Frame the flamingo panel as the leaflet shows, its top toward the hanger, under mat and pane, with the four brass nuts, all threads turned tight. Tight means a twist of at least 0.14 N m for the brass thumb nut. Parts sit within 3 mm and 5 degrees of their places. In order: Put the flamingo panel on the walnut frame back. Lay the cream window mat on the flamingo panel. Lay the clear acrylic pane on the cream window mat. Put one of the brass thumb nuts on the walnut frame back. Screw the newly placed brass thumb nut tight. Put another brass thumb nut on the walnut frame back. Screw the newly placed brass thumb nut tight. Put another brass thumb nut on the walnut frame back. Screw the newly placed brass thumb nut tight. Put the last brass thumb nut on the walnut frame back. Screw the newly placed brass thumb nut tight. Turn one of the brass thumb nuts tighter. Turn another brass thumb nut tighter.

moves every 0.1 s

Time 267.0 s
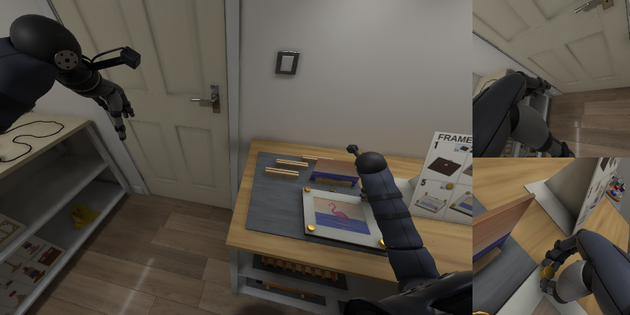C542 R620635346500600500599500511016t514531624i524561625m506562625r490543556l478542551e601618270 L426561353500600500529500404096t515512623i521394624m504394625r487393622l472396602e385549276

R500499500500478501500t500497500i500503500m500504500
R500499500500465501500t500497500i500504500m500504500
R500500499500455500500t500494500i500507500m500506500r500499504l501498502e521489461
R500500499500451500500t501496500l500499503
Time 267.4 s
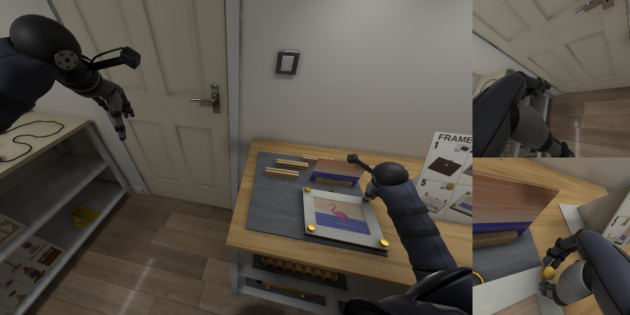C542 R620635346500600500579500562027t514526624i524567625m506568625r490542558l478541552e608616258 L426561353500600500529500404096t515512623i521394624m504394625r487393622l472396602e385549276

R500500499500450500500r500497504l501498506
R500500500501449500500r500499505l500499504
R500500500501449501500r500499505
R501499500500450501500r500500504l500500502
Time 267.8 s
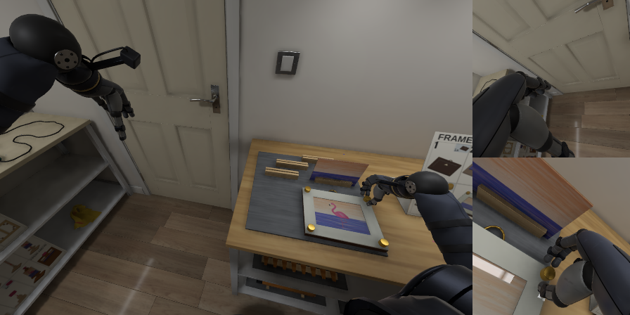C542 R620634346500600499515501599030t515524624i524569625m507570625r490540564l478540557e616607246 L426561353500600500529500404096t515512623i521394624m504394625r487393622l472396602e386549276

R501500499500450501500
R500500500501450501500l500500502
R500500500501450501500t500499500r500500501
R500500500500449501500
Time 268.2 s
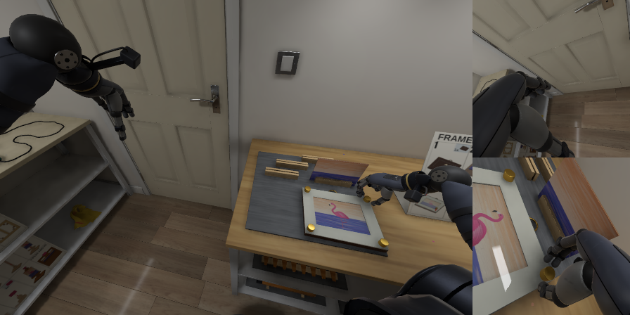C542 R620635346500600499444501583031t515524624i524569625m507570625r490540566l478540559e623598250 L426561353500600500529500404096t515512623i521394624m504394625r487393622l472396602e385549276

R500500500500449501500l501499501
R500500501500450500500
R500500500500450500500
R501499500500452500500
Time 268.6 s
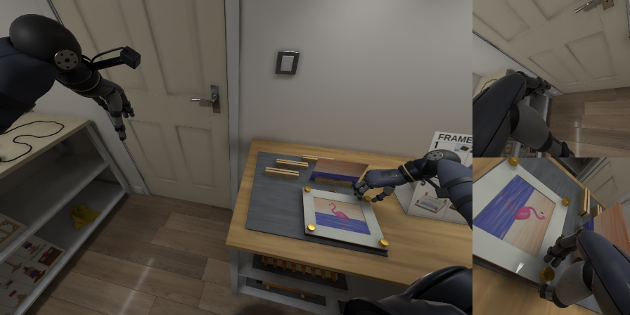C542 R620635346500600499402501522031t515524624i524569625m507570625r490540566l479539560e626587267 L426561353500600500529500404096t515512623i521394624m504394625r487393622l472396602e385549276

R501499500500456501500
R501498500500466501500
R501499499500483500500
R500500499
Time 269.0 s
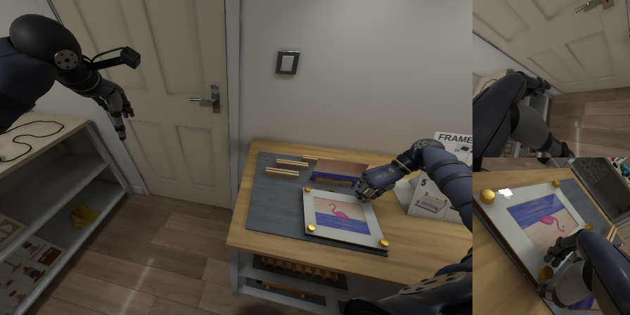C542 R621634346500600500402500482031t515524624i524569625m507570625r490540566l479539560e624582280 L426561353500600500529500404096t515512623i521394624m504394625r487393622l472396602e386549275

hold
R500500500500500500500
hold
hold
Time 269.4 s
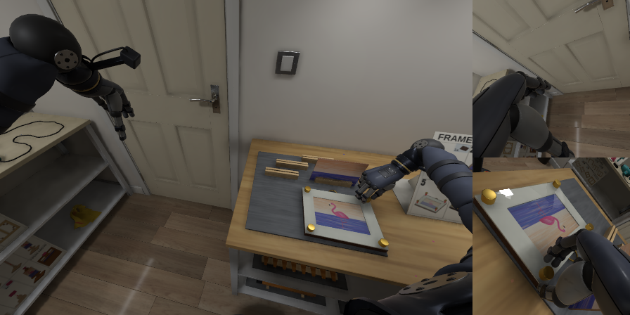C542 R620634346500600500402500482031t515524624i524569625m507570625r490540566l479539560e624582280 L426561353500600500529500404096t515512623i521394624m504394625r487393622l472396602e385549276

hold
Rt500502500i500498500m500497500
Rt500504500i500496500m500495500
R500501500500501500500
R501501500t500503500i500496500m500495500
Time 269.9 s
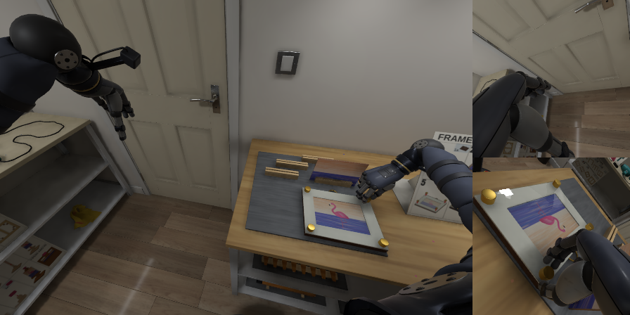C542 R620634346500600500402500483024t515527624i524566625m507566625r490540566l479539560e624583280 L426561353500600500529500404096t515512623i521394624m504394625r487393622l472396602e385549276

Rt500503500i500496500m500495500
R501500499500501500500t500503500i500496500m500495500
R500500499500502500500t500503500i500496500m499500500
R500500500500504500500t500503500i500496500m500501499
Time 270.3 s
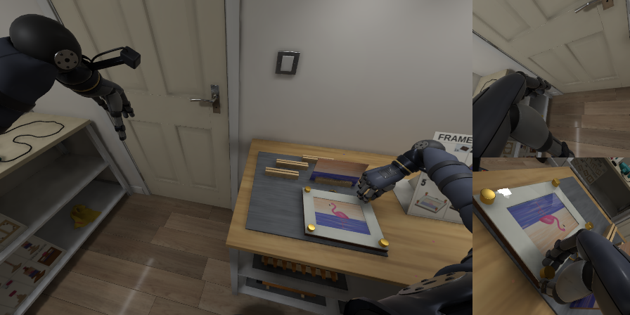C542 R621635346500600500401500485017t515530624i524561625m506562626r490540566l479539560e625583280 L426561353500600500529500404096t515512623i521394624m504394625r487393622l472396602e386549276

R501500500500512500500t500499500i500495500
R501500500500521500500t500502500i499499500m500498500
R500500500500531499500t501507498i498497498m500495499r500500498l500501498e506509470
R499500500500539499500t501513497i498494498m500492498r500500497l501500497
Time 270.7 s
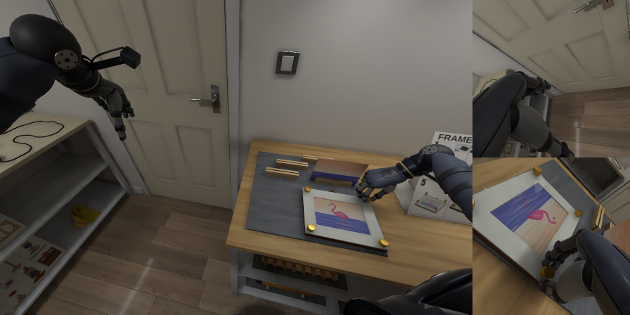C542 R621635346500600499401500514015t515531624i524560626m506562625r490540566l479539559e627584272 L426561353500600500529500404096t515512623i521394624m504394625r487393622l472396602e386549276

R500500500501545500500t501510497i499495498m500495498r500500497l501500497
R501500500501549500500r500500497l501500497
R501499500500551500500t501510497i499495498m499495498r500500497
R501499500500551500500t501511497i499494498m499494498r500500497l500500498
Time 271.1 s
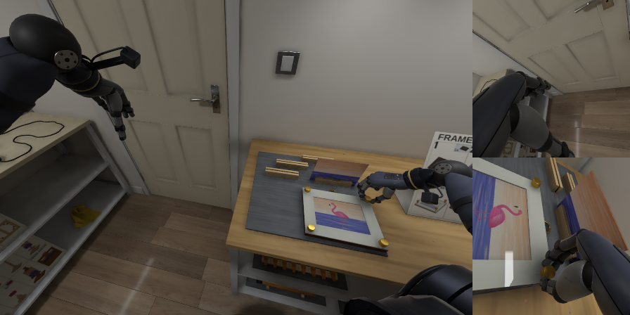C542 R621635346500600499434501576014t516532624i524560625m506562625r490540562l479539555e625594254 L426561354500600500529500404096t515512623i521394624m504394625r487393622l472396602e386549276

R500500501500551500500r500500497l500500498
R500499501500551500500l500500498
R500499500501551500500r500501497l500501498e488518488
R500500500501551500500i498494498
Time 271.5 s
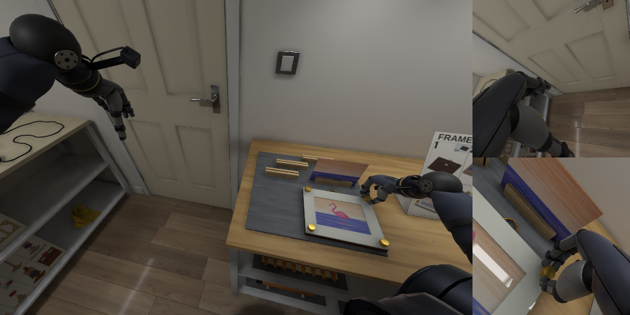C542 R621635346500600500504500600013t515532624i524560625m506561625r491540559l479540553e621600244 L426561353500600500529500404096t515512623i521394624m504394625r487393622l472396602e385549276

R500499500500551500500
R500499500499551500500t500511496r499501499l500501499
R500499500500552500500
R500499500500552499500
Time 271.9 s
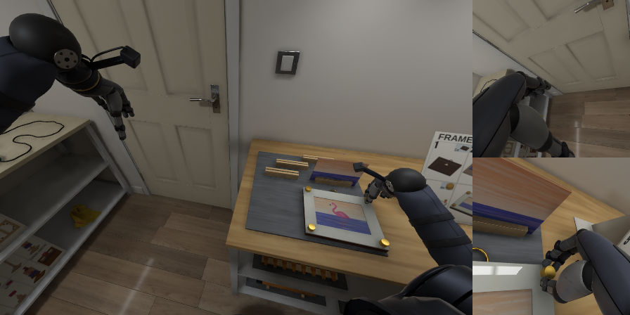C542 R621635346499600501572500569013t514532624i524560625m505561625r490541557l478541552e615609251 L426561353500600500529500404096t515512623i521394624m504394625r487393622l472396602e385549276

R500499500499551500500t501511497r500501499l500501499
R501499500499550500500
R500499500499536500500
R499499500498516500500
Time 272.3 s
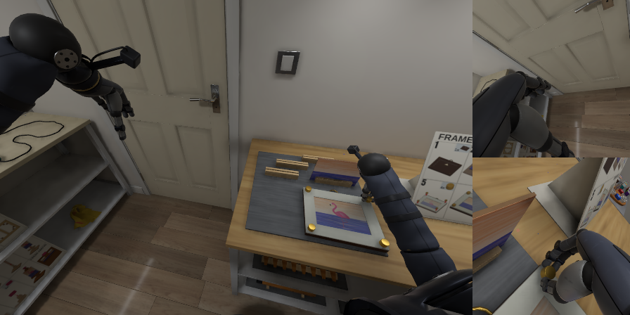C542 R621635346500600502600500509013t514532624i524560625m505561625r490542556l478542551e607614268 L426561353500600500529500404096t515512623i521394624m504394625r487393622l472396602e386549275

R500499499t502508498i499496499m501495498r500501500
Rt502506498
R500499499500500500500t501507498i499496499
Rm500496498
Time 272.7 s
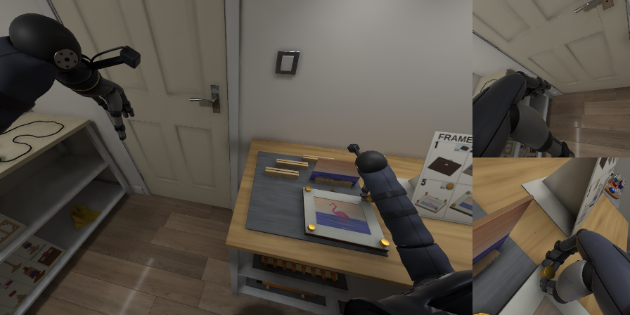C542 R621635346500600500600500506014t515532624i524560625m506561625r490543556l478542551e607614269 L426561353500600500529500404096t515512623i521394624m504394625r487393622l472396602e385549276

Rt500505499i500498499m500497499
R500499499500498500500t500501500i500499500m500499500
R500499499500493500500t500499500i500501500m500501500
R500499499500483500500t500498500i500503500m500502500
R500499500500473500500t500497500i500504500m500504500e515491475
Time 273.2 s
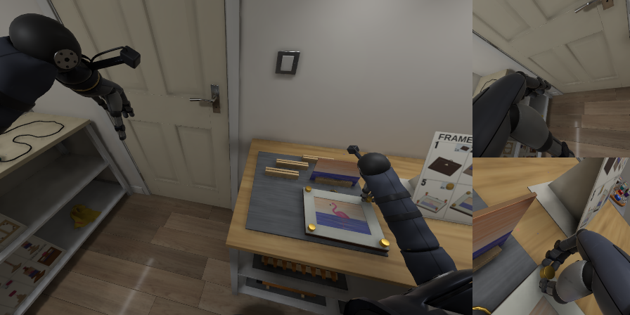C542 R621635346500600500598500518018t515530624i524562625m506563626r490543556l478542551e609613266 L426561353500600500529500404096t515512623i521394624m504394625r487393622l472396602e386549276

R500499500500462500500t500495500i500507500m500506500r500499501l500500501
R500499499500453500500t500495500i500506500m500506500r500497503l500498504
R500500499500450500500r500498506l500499503
R500499500500449501500l500499504
